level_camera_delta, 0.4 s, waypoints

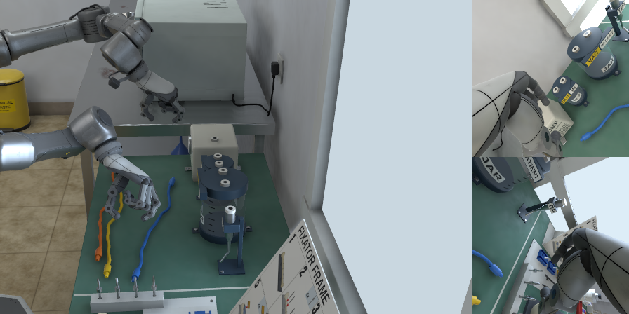R -211 751 1075, -6 82 -57, 100 0 -10, 31, tips 14 17 124, 16 81 124, 7 47 80, -11 43 72. L -178 677 1455, 2 98 22, -100 0 10, 33, tips 14 -17 125, 16 -84 125, 7 -47 80, -11 -43 72. Base. Camera 919, 2 48 88, 100 -4 0

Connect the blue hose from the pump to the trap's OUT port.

R504545500500500500487t501511498i501492500m500500501r500500500 L508571526518500498486t502489497i501512498m500500501r500500500 B500500500
